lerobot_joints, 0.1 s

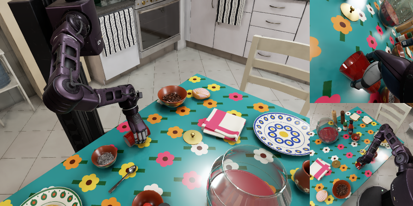R joints 32 77 -80 128 29 -75 111, 280 -313 28, -27 12 -96, 66 -70 -27, 56, tips 13 5 105, 18 74 106, 3 74 105, -11 73 102, -23 72 92. Torso joints 689. Camera 417 -933 693, -6 78 -62, 100 2 -8
{"j1.pos": 31.8, "j2.pos": 77.5, "j3.pos": -79.8, "j4.pos": 128.2, "j5.pos": 28.7, "j6.pos": -75.3, "j7.pos": 110.7, "grip.pos": 69, "thumb_x.pos": 13.2, "thumb_y.pos": 5.5, "thumb_z.pos": 104.7, "index_x.pos": 17.6, "index_y.pos": 74.3, "index_z.pos": 105.6, "middle_x.pos": 3.0, "middle_y.pos": 73.5, "middle_z.pos": 105.4, "ring_x.pos": -10.9, "ring_y.pos": 72.5, "ring_z.pos": 102.1, "little_x.pos": -23.1, "little_y.pos": 72.4, "little_z.pos": 91.7, "t1.pos": 688.9}

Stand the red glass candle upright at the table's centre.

{"j1.pos": 31.9, "j2.pos": 78.7, "j3.pos": -79.4, "j4.pos": 128.7, "j5.pos": 28.7, "j6.pos": -73.9, "j7.pos": 110.8, "grip.pos": 51, "thumb_x.pos": 16.2, "thumb_y.pos": 52.5, "thumb_z.pos": 89.7, "index_x.pos": 16.6, "index_y.pos": 48.3, "index_z.pos": 101.6, "middle_x.pos": 4.1, "middle_y.pos": 58.5, "middle_z.pos": 102.4, "ring_x.pos": -10.7, "ring_y.pos": 66.1, "ring_z.pos": 101.6, "little_x.pos": -23.1, "little_y.pos": 70.4, "little_z.pos": 91.7, "t1.pos": 689.0}
